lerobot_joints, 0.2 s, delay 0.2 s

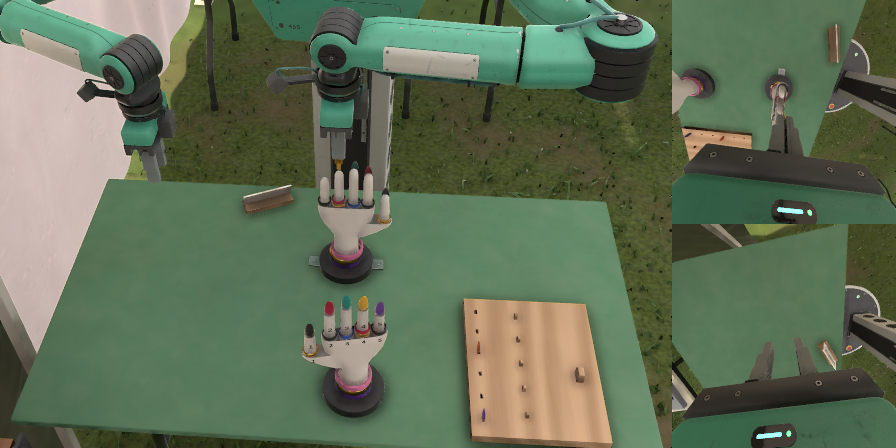R joints 72 62 -79 129 -99 91 -28, 435 -260 198, -1 1 -100, -100 -8 1, 31. L joints 94 29 -91 122 -84 88 8, 426 51 269, -5 -1 -100, -100 -9 5, 1. Torso joints 662. Base. Camera 1388 207 1094, -69 -12 -71, -16 99 -1
{"right_j1.pos": 71.9, "right_j2.pos": 61.6, "right_j3.pos": -78.9, "right_j4.pos": 129.2, "right_j5.pos": -99.1, "right_j6.pos": 91.2, "right_j7.pos": -28.2, "right_grip.pos": 28, "left_j1.pos": 93.8, "left_j2.pos": 28.6, "left_j3.pos": -91.2, "left_j4.pos": 121.5, "left_j5.pos": -84.3, "left_j6.pos": 88.3, "left_j7.pos": 7.7, "left_grip.pos": 1, "t1.pos": 662.0, "forward.pos": 0.0, "left.pos": 0.0, "turn_left.pos": 0.0}

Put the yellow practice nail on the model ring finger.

{"right_j1.pos": 71.9, "right_j2.pos": 61.6, "right_j3.pos": -78.9, "right_j4.pos": 129.2, "right_j5.pos": -99.1, "right_j6.pos": 91.2, "right_j7.pos": -28.2, "right_grip.pos": 28, "left_j1.pos": 92.5, "left_j2.pos": 28.7, "left_j3.pos": -92.2, "left_j4.pos": 121.7, "left_j5.pos": -86.1, "left_j6.pos": 87.5, "left_j7.pos": 7.8, "left_grip.pos": 0, "t1.pos": 662.1, "forward.pos": 0.1, "left.pos": -0.2, "turn_left.pos": 0.0}
